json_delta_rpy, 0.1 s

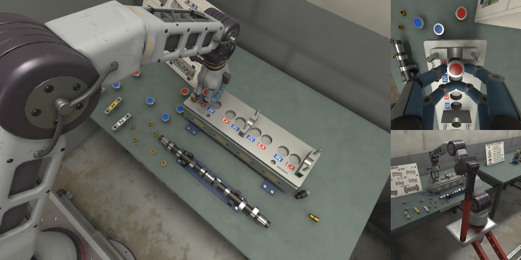R 901 -17 1032, -1 -1 -100, 100 1 -1, 29, tips 18 -22 147, 18 22 147, -18 5 142, -18 -6 142. Base. Camera 558 -249 1639, 32 28 -91, 65 -76 -1

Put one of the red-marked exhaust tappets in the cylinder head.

{"arm": {"position": {"x": -0.5, "y": 0.1, "z": -1.6}, "grip": 0.11}}
